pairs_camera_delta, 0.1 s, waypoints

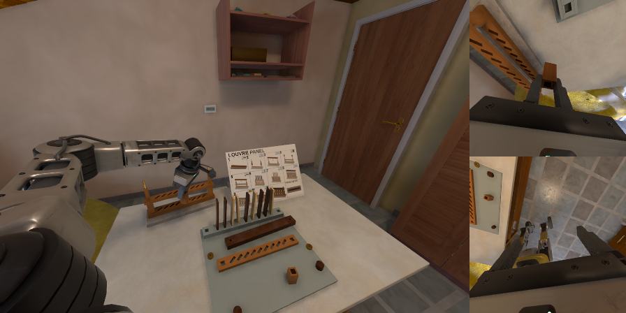R 347 162 61, 0 91 42, 78 27 -57, 110. L -205 146 619, -33 82 47, -24 41 -88, 24. Base. Head 39 25. Camera 584, 0 -91 -42

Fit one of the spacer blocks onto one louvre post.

R: position x=+0 y=-1 z=+1 | L: position x=-53 y=-48 z=+11 rotation rx=+0.1 ry=-11.4 rz=-5.2 grip=-6 | base forward=+0 left=+0 turn_left=+0.0 | head pan=-0.2 tilt=+0.1
